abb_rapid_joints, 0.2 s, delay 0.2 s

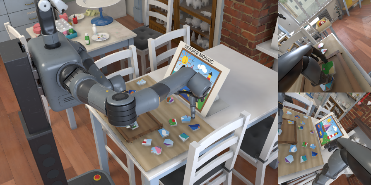R joints 29 99 -33 110 121 -51 -38, 522 -363 1016, 0 0 -100, 62 78 0, 96, tips 17 -13 122, 29 106 123, 6 107 125, -18 107 121. L joints 34 43 -81 121 34 -40 11, 334 -73 794, -2 -10 -99, -18 98 -10, 22, tips 16 -19 123, 26 -71 125, 6 -44 67, -13 -41 59. Torso joints 680. Base. Camera -150 -1223 1903, 35 73 -59, 88 -47 -6
T_ROB_R: MoveAbsJ [28.9,99.5,-32.7,109.7,120.7,-51.1,-38.4], vmax, fine, tool0;
T_ROB_R: g_MoveTo 96.0;
T_ROB_R: Set_thumb [17.0,-12.7,121.9];
T_ROB_R: Set_index [29.1,106.0,123.5];
T_ROB_R: Set_middle [5.6,107.0,124.6];
T_ROB_R: Set_ring [-18.0,106.9,121.1];
T_ROB_L: MoveAbsJ [34.0,42.7,-81.1,121.2,33.7,-39.6,10.7], vmax, fine, tool0;
T_ROB_L: g_MoveTo 22.2;
T_ROB_L: Set_thumb [16.2,-18.8,123.4];
T_ROB_L: Set_index [25.7,-71.3,125.2];
T_ROB_L: Set_middle [5.6,-43.7,66.8];
T_ROB_L: Set_ring [-13.4,-41.3,59.4];
Set_torso [680.3];
Set_base [0.0,0.0,0.0];

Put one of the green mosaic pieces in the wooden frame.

T_ROB_R: MoveAbsJ [29.0,99.4,-32.7,109.7,120.6,-51.2,-38.3], vmax, fine, tool0;
T_ROB_R: Set_thumb [16.8,-12.7,121.9];
T_ROB_R: Set_ring [-18.0,106.8,121.1];
T_ROB_L: MoveAbsJ [23.6,32.3,-78.6,116.9,15.0,-46.1,22.2], vmax, fine, tool0;
T_ROB_L: g_MoveTo 7.5;
T_ROB_L: Set_thumb [17.4,-25.9,122.6];
T_ROB_L: Set_index [25.8,-64.5,124.0];
T_ROB_L: Set_middle [5.6,-43.7,66.7];
T_ROB_L: Set_ring [-13.2,-41.3,59.3];
